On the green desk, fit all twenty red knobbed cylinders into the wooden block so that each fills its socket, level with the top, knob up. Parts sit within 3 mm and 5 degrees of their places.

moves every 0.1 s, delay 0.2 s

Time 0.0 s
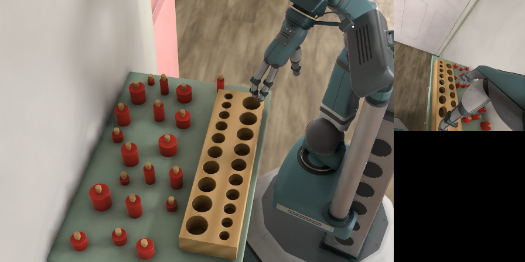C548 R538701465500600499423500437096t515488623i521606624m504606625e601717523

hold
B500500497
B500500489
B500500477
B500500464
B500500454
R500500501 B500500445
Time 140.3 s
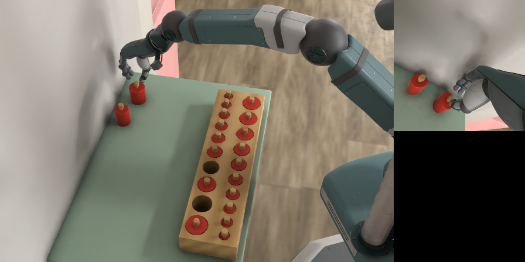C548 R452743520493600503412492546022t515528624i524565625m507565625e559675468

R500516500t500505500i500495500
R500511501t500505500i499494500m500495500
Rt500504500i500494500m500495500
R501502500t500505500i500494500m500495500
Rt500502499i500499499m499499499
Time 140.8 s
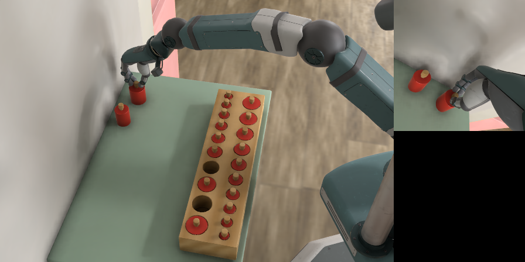C548 R452749520493600503412492546009t516534625i524558626m507559625e558676469

Rt500508497i499497498m499498498
Rt501512495i498496497m499496497
R500499500t501513496i498494498m500495498
R502493497t501512496
R504486491500499500500
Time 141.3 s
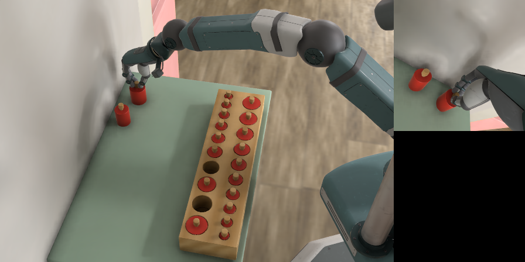C548 R452749520493600503412492546006t515536624i524557625m506557625e558676469

R509482481501498500500m500494498
R513480471500497500500
R517481462500496500500
R520483457500495500500
R521485454500494500500
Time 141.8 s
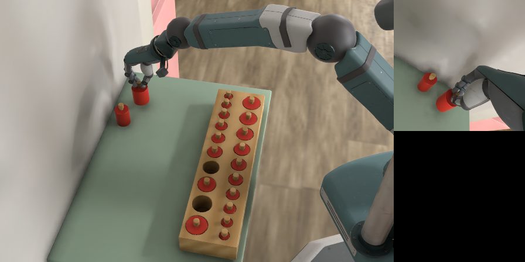C548 R455742512493600503410492544005t515537624i524557625m507557625e563669464

R521486452500494500500
R521488451500493499500
R521489452500493499500
R522490452499493500500
R521490451499493500500
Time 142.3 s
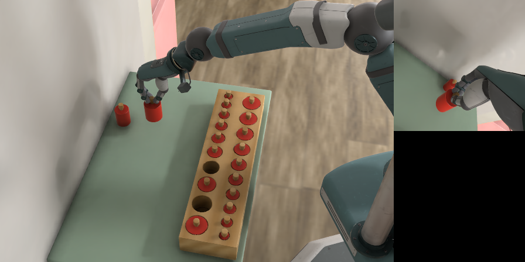C548 R467734486492600503406491532005t515537624i524557625m507557625e579652450

R521489451499492499500
R521489451500492499500
R521490451500492500500
R521490451500491500500
R521491450500491499500
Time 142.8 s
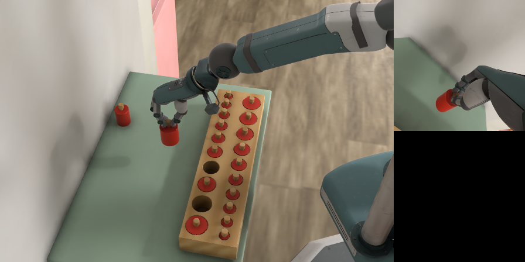C548 R478729461491600502402491519005t515537624i524557625m507557625e594645441

R521492450499491499500
R521495450499490500500
R521499450500490500500
R519505455500490499500
R516510462500492499500
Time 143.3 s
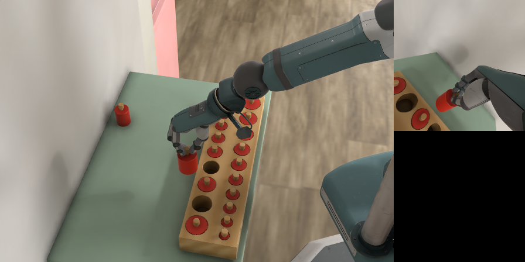C548 R490725436491600501400491501005t515537624i524557625m507557625e606642437

R510514474499495500500
R506514485499497500500
R502510493
R500505497
R500502498
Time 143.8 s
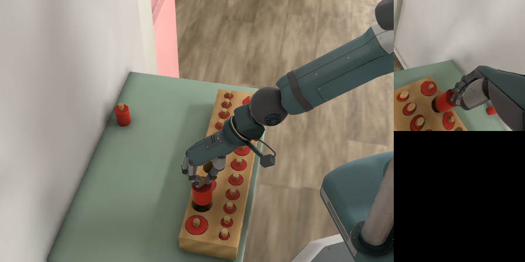C548 R496731422491600499401491491005t515537624i524557625m507557625e607642436

hold
hold
hold
R500502500500499501500
R501506500501498503500
R501510500t500510497m499494497
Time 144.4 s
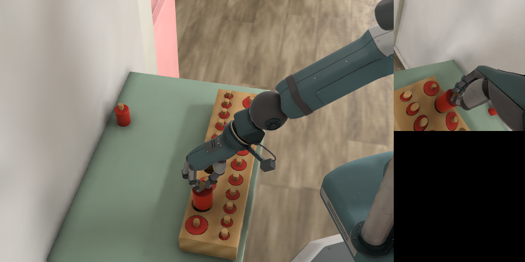C548 R495732421491600499401491491005t515537624i524557625m507557625e606642435

R500512500
R500516500
R500518500
R500519500
R500518500
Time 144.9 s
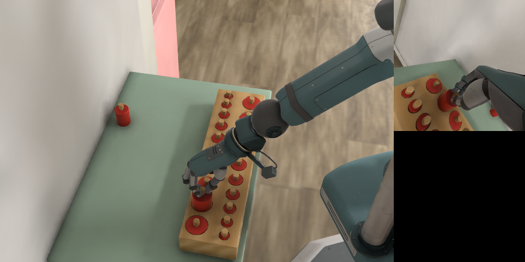C548 R496739421489599500401489489005t515536624i523556625m506557625e603643435

R500514500
R500509500t500508497i499496498m500496498
R500505500t500503499i500499499m500499499
Rt500499500i500501500m500501500
Rt500497500i500503500m500503500
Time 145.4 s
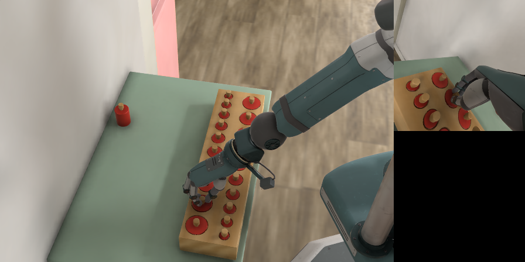C548 R495747421489599500401489489005t515536624i523556625m506557625e599643435

R501500500t500495500i500505500m500505500
Rt500493500i500508500m500507500
Rt500495500i500507500m500507500
Ri500504500m500504500
R500499501i500501500m500501500
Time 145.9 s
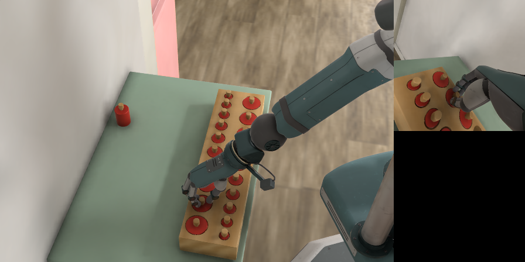C548 R496747421489599500401489489018t515530624i524563625m506563625e599643435

R498492503500501500500i500499500
R495484508500502500500
R488480518500504500500
R480481528500507500500
R474486537500509501500
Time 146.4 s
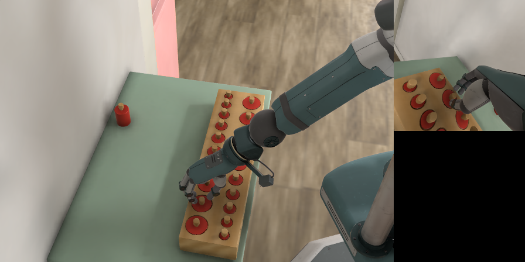C548 R495744422489599500401489490021t515529624i524565625m506566625e600643435

R471491544500510501500
R470496547500510501500
R469499547500509501500
R469501547500508501500
R469502547500508501500
